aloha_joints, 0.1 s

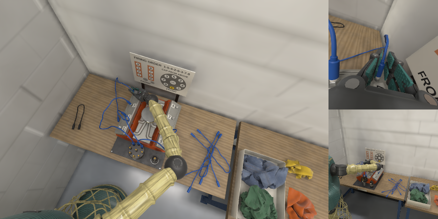R joints 67 54 95 74 142 28 -83, 959 -334 206, 59 67 -46, 79 -59 16, 15. Torso joints 816. Base. Camera 323 -510 1303, 40 -6 -91, 0 -100 6
[1.170, 0.937, 1.664, 1.294, 2.481, 0.480, -1.446, 0.14, 0.816, 0.000, 0.000, 0.000]

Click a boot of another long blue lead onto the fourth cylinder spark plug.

[1.169, 0.938, 1.665, 1.295, 2.482, 0.480, -1.446, 0.23, 0.816, 0.000, 0.000, 0.000]
